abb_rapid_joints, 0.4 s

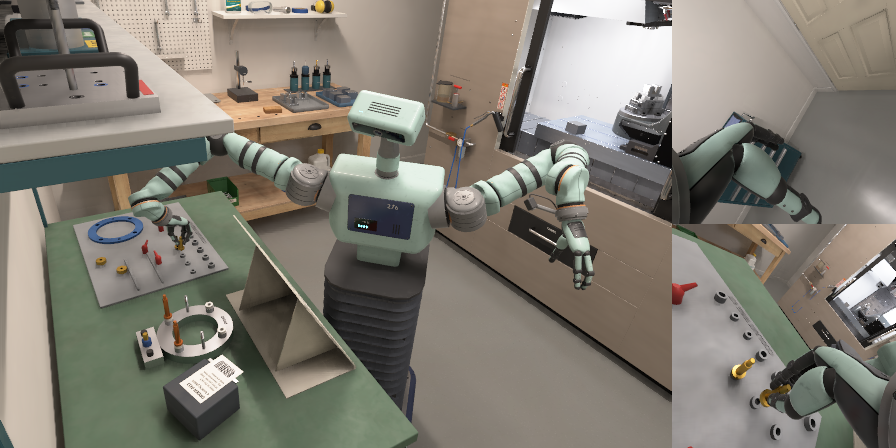R joints 87 122 -118 87 -103 118 -37, 153 -629 67, 0 0 -100, -85 53 0, 3, tips 13 30 104, 20 45 105, 5 46 105. L joints 77 140 -51 129 126 -79 67, 330 447 304, 0 0 -100, -91 -42 0, 81, tips 13 10 103, 18 -89 104, 3 -90 105. Torso joints 230. Base. Camera 1263 118 882, -85 -18 -50, -23 97 5
T_ROB_R: MoveAbsJ [87.0,121.7,-118.1,86.5,-103.0,117.7,-37.3], vmax, fine, tool0;
T_ROB_R: g_MoveTo 3.4;
T_ROB_R: Set_thumb [13.1,29.8,103.9];
T_ROB_R: Set_index [20.1,45.0,105.4];
T_ROB_R: Set_middle [5.3,46.5,105.0];
T_ROB_L: MoveAbsJ [76.5,140.1,-50.8,128.6,125.9,-79.1,67.4], vmax, fine, tool0;
T_ROB_L: g_MoveTo 80.6;
T_ROB_L: Set_thumb [12.7,10.3,103.3];
T_ROB_L: Set_index [17.8,-89.0,104.3];
T_ROB_L: Set_middle [3.4,-89.5,105.2];
Set_torso [229.6];
Set_base [0.0,0.0,0.0];

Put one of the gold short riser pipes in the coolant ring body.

T_ROB_R: MoveAbsJ [82.4,125.6,-105.6,87.7,-111.8,131.4,-44.7], vmax, fine, tool0;
T_ROB_R: g_MoveTo 0.0;
T_ROB_R: Set_thumb [14.9,43.4,99.1];
T_ROB_R: Set_index [18.1,37.1,102.4];
T_ROB_R: Set_middle [4.7,39.5,101.2];
Set_base [0.2,0.1,0.0];
